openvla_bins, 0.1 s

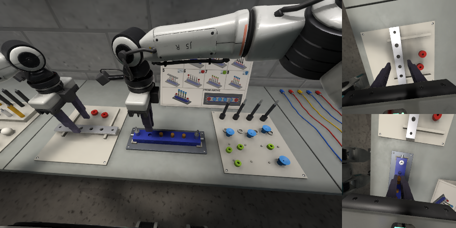R -76 42 442, 1 68 73, 7 -73 68, 12. L -355 35 493, 0 68 74, 6 -74 67, 60. Base. Head 3 47. Camera 444, 0 -68 -74

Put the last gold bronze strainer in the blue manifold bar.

127 132 132 128 128 128 1 128 128 128 128 128 128 119 128 128 128 128 128
